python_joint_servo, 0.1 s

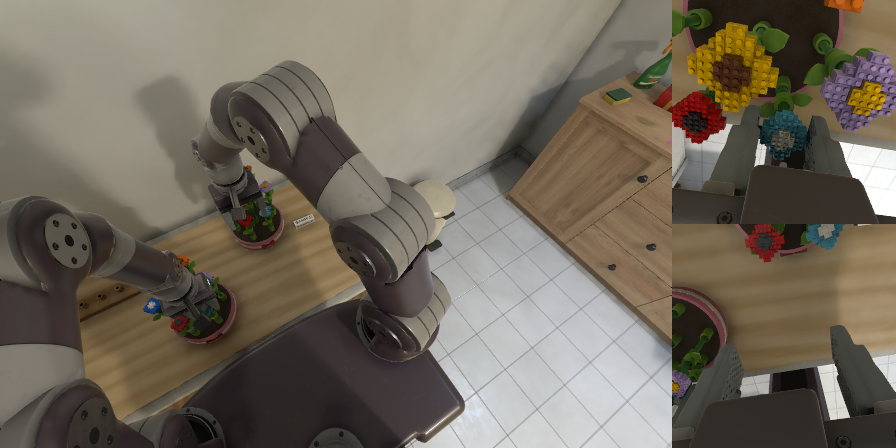R joints -19 24 24 89 0 43 19, 454 -54 269, 0 0 -100, 0 -100 0, 70. L joints -12 11 51 105 -1 13 13, 338 129 164, 0 0 -100, 0 -100 0, 37. Torso joints 820. Base. Camera 1 -35 881, 45 -27 -85, -51 -86 0
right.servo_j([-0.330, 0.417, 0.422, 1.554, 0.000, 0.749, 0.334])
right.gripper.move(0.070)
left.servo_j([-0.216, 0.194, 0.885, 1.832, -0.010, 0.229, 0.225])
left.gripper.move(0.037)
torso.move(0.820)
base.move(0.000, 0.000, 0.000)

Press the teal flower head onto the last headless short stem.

right.servo_j([-0.330, 0.419, 0.421, 1.552, 0.000, 0.750, 0.333])
left.servo_j([-0.216, 0.222, 0.898, 1.815, -0.011, 0.205, 0.225])
left.gripper.move(0.028)
